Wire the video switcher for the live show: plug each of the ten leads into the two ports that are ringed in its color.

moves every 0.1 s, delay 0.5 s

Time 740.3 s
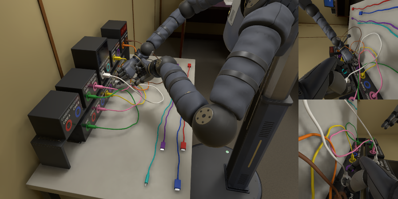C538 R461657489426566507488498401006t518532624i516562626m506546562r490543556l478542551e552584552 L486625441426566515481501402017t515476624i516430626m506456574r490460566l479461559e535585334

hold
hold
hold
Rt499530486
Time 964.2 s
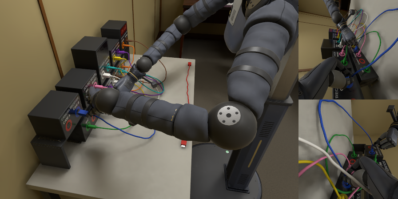C538 R458657447428569508484495401000t515539625i516554626m507545563r489542556l478542552e542596524 L447628395433573513486505401000t517463625i518448626m506455563r490457556l478458551e539577326

R492503505494500501500 L488500501
R492503504498500501500 L487500500
R491503504503501500500 L486500498
R491502504502501500500 L486500499
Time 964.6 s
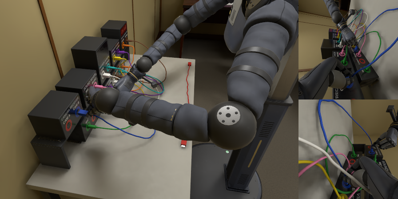C538 R458657447428569507484493402000t515539625i516554626m507545563r489542556l478542552e543596524 L447628395433573513486505401000t518463625i518448626m506455563r490457556l478458551e539577326

R491502504498501500500
R491502505500500500500
R491502505503500500500 L489501498
hold
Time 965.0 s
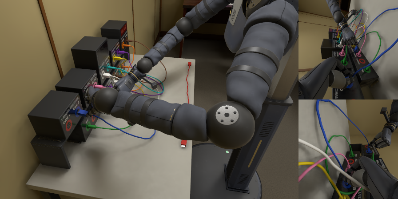C538 R458657447427568502484486402000t514539625i516554626m507545563r489542556l478542552e545598525 L446628396434574513486505401000t519463625i518448626m506455563r490457556l478458551e538578327

R490502504500501500500 L489501499
hold
hold
R490502503500503500500
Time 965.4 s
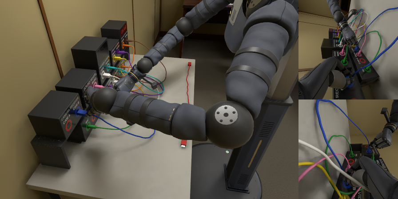C538 R458657447427568503484487402000t514539625i516554626m507545563r489542556l478542551e544598525 L446628396434574513486505401000t518463625i518448626m506455563r490457556l478458551e538578327

R489502502500504500500
R489502503501504500500
R489502504
R489502506500499500500
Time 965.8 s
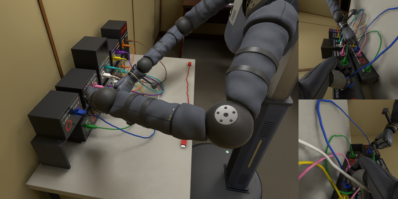C538 R458657447427568503484488402000t515539625i516554626m507545563r489542556l478542551e544598525 L446628396434574513486505401000t518463625i518448626m506455563r490457556l478458551e537578327

R489502508500496500500
R488503506501499501500
R487503504501504501500
R487503505500502500500
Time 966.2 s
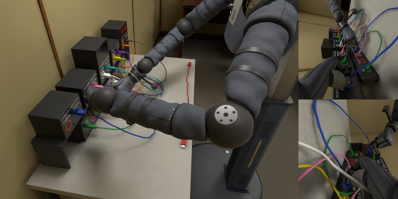C538 R458657447427568506481488403000t515539625i516554626m507545563r489542556l478542551e546600523 L446628396434574513486505401000t518463625i518448626m506455563r490457556l478458551e537578327

R490502507500498499500
R490502507
R490503505501502500500
hold
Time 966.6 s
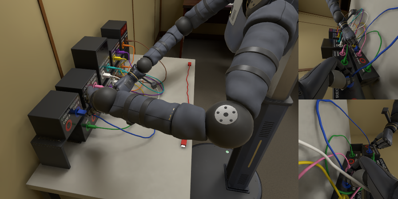C538 R457657447427568504484488402000t515539625i516554626m507545563r490542556l478542551e544598524 L446628396434574513486505401000t518463625i518448626m506455563r490457556l478458551e537578327

R490503505
hold
hold
R495502503t501513496i502488496m500499501 L495501500t498487496i501511496l500500501
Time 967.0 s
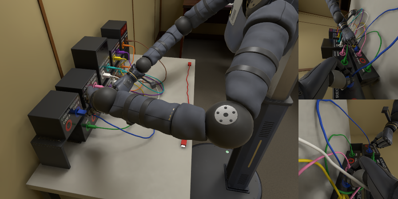C538 R457657447427568503484488402000t515539625i516554626m507545563r489542556l478542551e543597524 L446628396434574513486505401000t518463625i518448626m506455563r490457556l478458551e537578327

R499500501500500499500t501505498i501496498m500499505r500499504l501498502 L499500500500500500500t497495498i499503499m500501504r500500503
R500500500t501496499i500504499m500500507l501497504 L500501500t497504499i499491500m500501508r500503505l501501504
Rt500493499i499507499m500499509r500498507l500499504 L500500500t497507499i499488500m500499507r500502505l501502505
R503498500t501492499i499507499m500498505l500499504 L503497499t497507499i498488498m500500506
R507496498t500495500m500499504r500499505l501500503 L509494498500499501500t497507500i497490499m500501504r500500502
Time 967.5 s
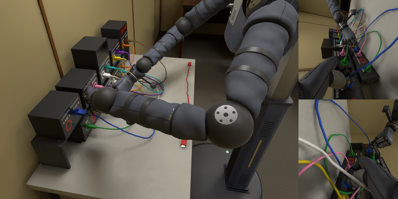C538 R457657447427568505483488402000t514539625i516554626m507545563r490542556l478542551e544598524 L446628396434574513486505401000t518463625i518448626m506455563r490457556l478458551e537578327

R514495496i500502500r500500502l501500504 L521491494500497500500t499502500i498497500m500500502r500500502l500500502
R522494494r500500502l501500504 L533489490500494500500i499501501m500501501r500500502
R529491492t500501500l500500504 L540488488500493500500t501499500r500500502
R532491491i500499500 L541489488500492500500i500502500r500500502l501500501
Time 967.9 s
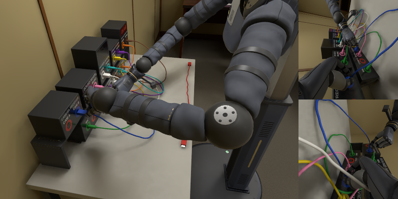C538 R457657448428569505483488402000t515536624i516558625m507544570r490541561l478539555e544598525 L446628396434574513486505401001t517465624i518443626m506456570r490460561l478460555e538577326

R528492491l500500499 L534494490500492500500l501500501
R522495492 L527498493500492500500r500500501
R519496492 L522501494500492500500l500501501
R519495492 L520502494499491500500
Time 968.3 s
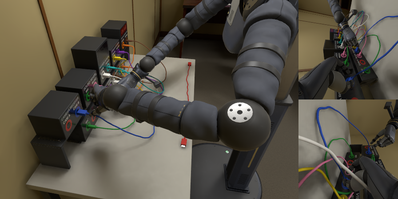C538 R462655446428569505483488402007t515531624i516562625m507543574r490540566l479539560e548600527 L454624393433573510491505401010t515471624i515435625m506456574r490459564l478460558e544570320

R519494493 L519503494499490500500
R518494494 L517503495499489501500e519511498
R519493494 L516504495499489501500e525520499
R521489495 L519507493499486501500e537536504
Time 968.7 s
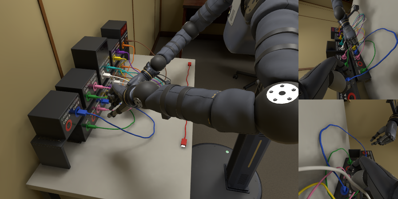C538 R474651442428569505483488402006t515532624i516562625m507543574r490540567l479539560e555605529 L469621388432573501503504400008t515470624i515437625m506457574r490459566l479460559e553556312

R524484496 L523509490498484501500e558558514
R523483498 L525510488497483502500e570569528
R521484499 L524509489497485502500e571569543
R516487499 L520507493498487501500e561559551
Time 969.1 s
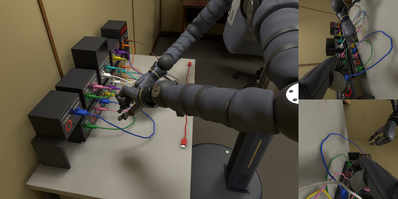C538 R482649439428569505483488402006t515532624i516562625m507543574r490540567l479539560e560608529 L477622386432573491516504401008t515470624i515437625m506457574r490460566l478461560e560556310

R509492500 L514506496499491500500e544543547
R504495500 L507504498499494500500e526525534
R502498500 Le511511516
L500501500
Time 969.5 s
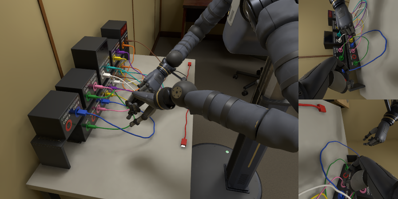C538 R492643437428569505483488402006t515532624i516562625m507543574r490540567l479539560e564609531 L486626381434571475538502407008t515470624i515437625m506457574r490460566l478461560e582577316

hold
L500500500
R501500502500501500500t500494500i499506500
R504499506500503500500
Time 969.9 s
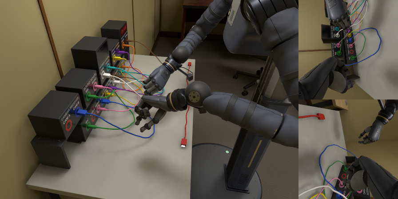C538 R497639437428569505483488402006t515532624i516562625m507543574r490540567l479539560e566609532 L493628378438570464551500414008t515470624i515437625m506457574r490460566l478461560e602596334

R508498513500506500500
R513497522501509500500e520504509
R519496531502513500500e527504512
R523496539502516500500
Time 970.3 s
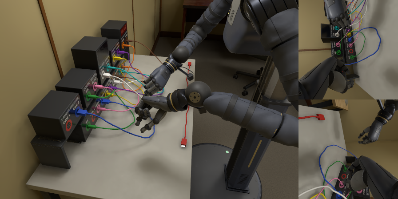C538 R497639437428569505483488402006t515532624i516562625m507543574r490540567l479539560e566609532 L493628378438570464551500414008t515470624i515437625m506457574r490460566l478461560e603597335

R525496543502517499500
R526497544502516499500
R525498542502516500500
R522499538502516500500
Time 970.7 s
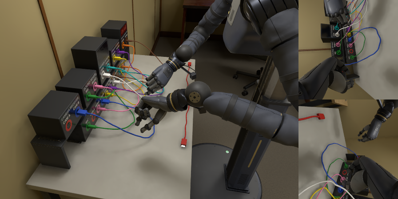C538 R500638443428569511475489404014t515526624i515567625m507543574r490540567l479539560e572611534 L493629378438570464551500414008t515470624i515437625m506457574r490460566l478461560e603597335

R520500536502517499500e527498507
R520501536502518499500e525497505
R521501538502519500500e527495506
R522502541502519499500e527492508
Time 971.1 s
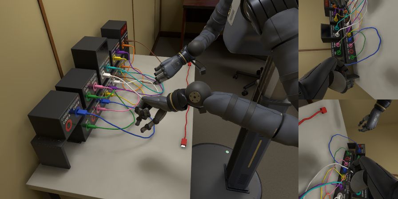C538 R511636461434569529453491412014t515526624i515567625m507543574r490540567l479539560e588611540 L493628378438570464551500414008t515470624i515437625m506457574r490460566l478461560e603597335

R523503543503519499500e526489510
R524503544503519499500e524487511
R524503544502519499500
R523503543502519499500
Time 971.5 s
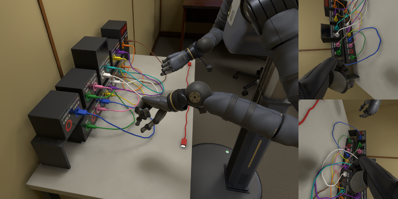C538 R521636478444569545433494426014t515526624i515567625m507543574r490540567l479539560e601610545 L493628378438570464551500414008t515470624i515437625m506457574r490460566l478461560e602597335

R523503544503519499500
R523503544503519499500
R522503542502519499500e512484512
R519504538502519499500e508488509
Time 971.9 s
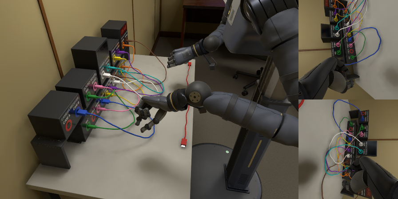C538 R530637494458568559417496445014t515526624i515567625m507543574r490540567l479539560e612605549 L493628378438570464551500414008t515470624i515437625m506457574r490460566l478461560e602597335

R517506534502518499500e507492505
R518509532502516499500e508491505
R519514533502514499500e508488508
R521520536502512499500
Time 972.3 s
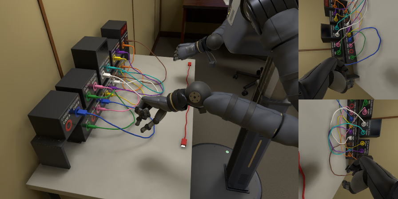C538 R542638516479567572404499474014t515526624i515567625m507543574r490540567l479539560e621598555 L493628378438570464551500414008t515470624i515437625m506457574r490460566l478461560e602597335

R521524535501510500500
R519525530501509500500
R514521522501508499500
R509515513501506499500
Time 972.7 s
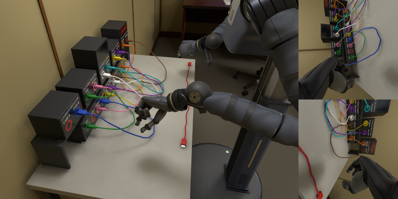C538 R551641532499565576400500499014t515526624i515567625m507543574r490540567l479539560e624592558 L493628378438570464551500414008t515470624i515437625m506457574r490460566l478461560e603597335

R505508507500503500500
R502503503
hold
hold
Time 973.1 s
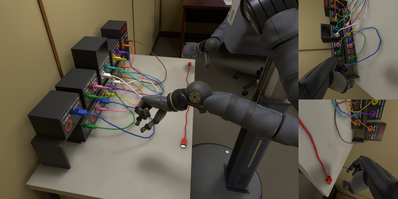C538 R561650547512564576401500515014t515526624i515567625m507543574r490540567l479539560e628586562 L493628378438570464551500414008t515470624i515437625m506457574r490460566l478461560e602597335

hold
L500500502501501500500
L500500506502502501500
L499500513503505502500e500503503
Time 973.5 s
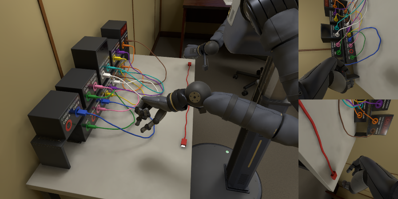C538 R563655551516563576402500521014t515526624i515567625m507543574r490540567l479539560e628586562 L493628378438570464551500414008t515470624i515437625m506457574r490460566l478461560e602597335

L498499521505507503500e498505504
L497498528507509505500e497505504
L497496533509511507500e497505505
L497493538511512509500e496506506
L496490541513511511500e494508506
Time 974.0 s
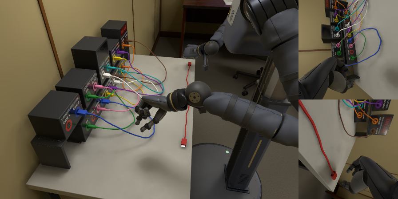C538 R563655551516563576402501521014t515526624i515567625m507543574r490540567l479539560e628586562 L493628379437570465550502413008t515470624i515437625m506457574r490460566l478461560e602597335

L496486542515510513500e493508506
L496481541516509514500e493508507
L496478537517506515500e492509508
L495476532519501516500e491509508
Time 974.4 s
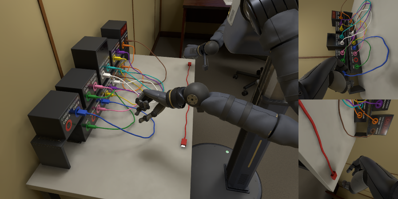C538 R563655551516563576402501521014t515526624i515567625m507543574r490540567l479539560e628586562 L492627391429568481537513408008t515470624i515437625m506457574r490460566l478461560e601599337

L494476525519497516500e490509508
L494478518518493514500e490509508
L496482510518488511500e490508507
L498488502516484507500e492507507
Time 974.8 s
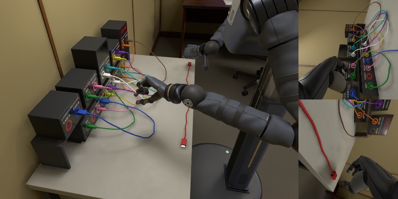C538 R563654551516563576402501521014t515526624i515567625m507543574r490540567l479539560e628586562 L490621410417555506519538409008t515470624i515437625m506457574r490460566l478461560e599603341

L502496497514482503500e494505506
L505504492512480499500e495504506
L509514489510479495500e496504505
L513523487507478490500e496504505
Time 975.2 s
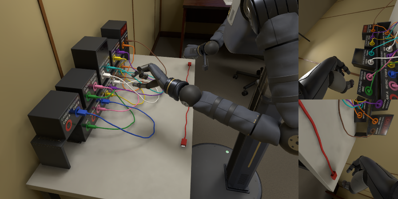C538 R563655551516563576402501521014t515526624i515567625m507543574r490540567l479539560e628586562 L487611421407534515510561422008t515470624i515437625m506457574r490460566l478461560e595607345

L517531485503478486500e497504505
L522537485499479482500e498504505
L527540487496481479500e498504505
L532540488494483478500e497503505
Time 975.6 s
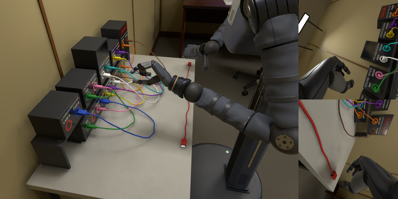C538 R563655551516563576402501521014t515526624i515567625m507543574r490540567l479539560e628586562 L487608420403525495524579444008t515470624i515437625m506457574r490460566l478461560e593610348

L537539489491485477500e498503505
L539536490490488476500e498503505
L540532491489490477500e498502504
L539527491489492479500e498502504
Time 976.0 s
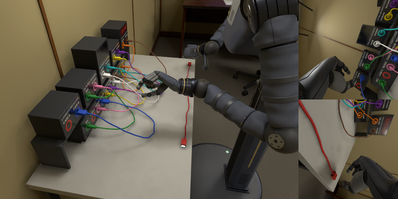C538 R563655551516563576402501521014t515526624i515567625m507543574r490540567l479539560e628586562 L495621413416544468554574461008t515470624i515437625m506457574r490460566l478461560e591611350

L536522492489494480500e498502503
L533517493490496482500e498502503
L528512494492497485500e499502502
L522509495494498489500e499501502
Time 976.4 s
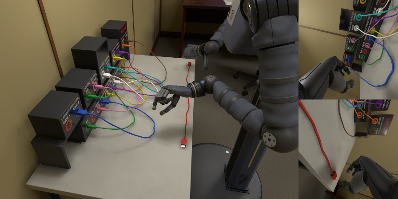C538 R563655551516563576402501521014t515526624i515567625m507543574r490540567l479539560e628586562 L511639408444562446583546468008t515470624i515437625m506457574r490460566l478461560e590612351

L516506497495499492500e499501502
L510503498497499495500e500501502
L504501499499499497500
hold
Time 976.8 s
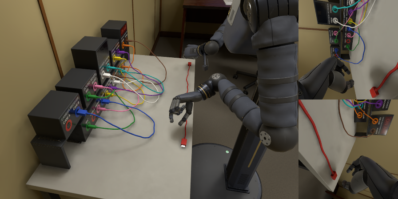C538 R563655551516563576402501521014t515526624i515567625m507543574r490540567l479539560e628586562 L528649403468565431595515471008t515470624i515437625m506457574r490460566l478461560e589613352

L499500500500500500500
hold
Rt500503500i500498500 Lt500498500i500502500
R500502499t500505500i500496500 L500502500i500503499
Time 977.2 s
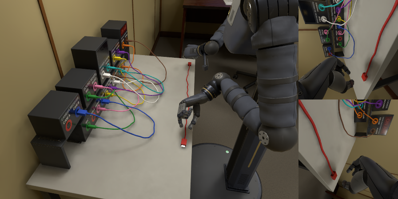C538 R563655551516563576402500521014t515526624i515567625m507543574r490540567l479539560e628586562 L536652402478563426596501472008t515470624i515437625m506457574r490460566l478461560e589613353

R501504498500500501500t500505500i500496500 L500504500501500501500t500499500i500501500e507499501
R501508497499499502500t500505500i500496500 L500510500502500502500t500499500i500502500e513498502
R501512496499498503500t500501500i500498500r500500499 L501515500502500502500t500494499i501506499m500500498r500500499l501499499e511498502
R501516497499498504500t501506498i501494498m500500498r500501498l500500498 L501519500502501503500t499500500i500501500m500499500r500500501l501500500
R502519497499499504500t500500499i500499500m499500500r500501500l500500499 L501521500503501503500t500496499i500503499r500500499
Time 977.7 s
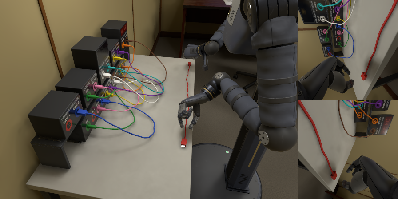C538 R563655551516563576402501521013t515528624i515566625m507543574r490540567l479539560e628586562 L536652401479563425596500473007t515469624i515438625m506457574r490460566l478461560e589613353

R501518498499499502500t500504499i500497499m500500499r500500499 L500521500t500501501i500498501m500500501r500500501
R501516501t500506499i501494499m500500497r500500497l501501498 L500519499i500498501
R500511503t500508498i501493498 L499514498
R500507503t500496501i500503501m500500502r500500502l500500501 L499509498
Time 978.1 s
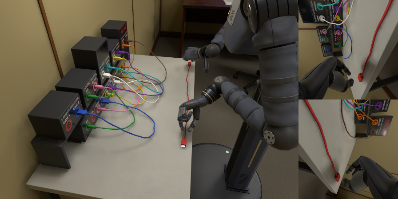C538 R564659549513564575402497519006t515532624i515562625m507543574r490540566l479539560e629587560 L536657402477564427596503473001t515466624i516442625m507457573r490460565l479461559e593613354

R500503502t500498501i499503501r500500503
Rt501503500i500498500m500500501r500500501l501500500 L500501499
Rt502506498i501493498m500500497r500500497l501500497
Rt502505499i501494499
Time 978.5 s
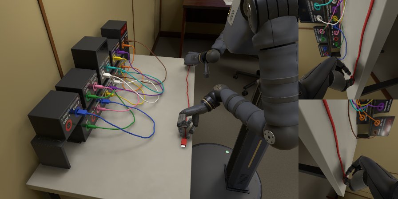C538 R564666549511565575402495518000t515538623i516556624m506543571r490540564l479539558e630590557 L536666401475565428596506472003t515466625i516440626m507456574r490460566l479461560e593613354

R501501501t501501500i500498500m500500497r500500497l501500497 Lt501497500i500503500
Rt502505499i501495499m500500497r500500497 Lt501494500i500506500
R501501502t501507498i501493498m500500497l500500498
Rm500500497r500500497l500500498 Lt501494500i501506500
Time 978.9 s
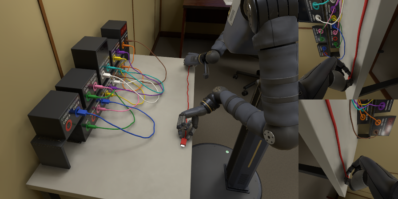C538 R564667549510565575402495518000t514538623i516557624m507543573r490540565l479539558e630590557 L536667401475565428596506472003t514466625i516440626m507456574r490460566l479461560e593613354

Rt501508498m500500497l500501498 Lt501497499i500504499
Rm500500497r500501497l500501498 Lt502491497i502510497m500500499r500500499l500499499
Ri501493498m500500497 Lt502486495i502514495m500500497r500500497l500500497
Rm500501498l500501499 L500501500t502486496i502515495
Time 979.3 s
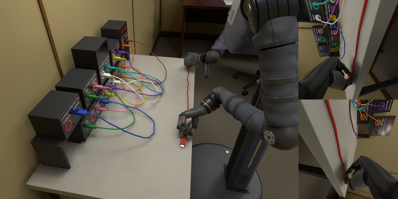C538 R564667549510565575402495518000t514538623i516556625m507544569r490540561l479539555e630590557 L536667401475565428596505472000t514463625i516443626m507457574r490460566l479461560e593613354

Lt502488497i502513496m500500497r500500497l501500497
Rt502509497i502492497m500501499r500501499l500501499 L500500500t502487496i503514495m500500497r500500497
R501500502 L500499499m500500497r500500497l501499498
R501497501 L500497500i502514495m500500497r500500497l500500498
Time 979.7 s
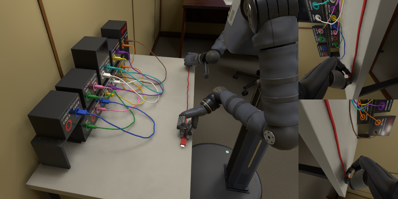C538 R564667550510565575402495518000t514539624i516556625m507544565r490541558l479540552e630590557 L536667401475565428596506472000t514462625i516444626m507457573r490460566l479461559e593613354

R500495499i501492497r499502499 L500495501m500500497r500500497l500500498
R499491498t501506498i500495498 L501491503t501490497i501511496m500500497l500500498
R500489497t500503499i499497499m500500501r500500501l501500501e498496505 L501489503t501493498i501509498m500499498r500499498l500499499
R500490497i500497499m500499502r500499502l501499502 L501490503m500499500r500498500
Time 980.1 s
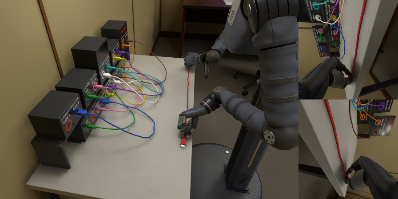C538 R564667550510565575402495518000t515538624i517555625m507545563r490541557l478541551e630590557 L536667401475565428596506472000t515461625i517445627m507456569r490460562l479461555e593613354

R499491498m500499503r500499503l501499503 L501491503m500500501l500499501
R499494499m500499503 L500494502t501492498m500500502
hold
hold
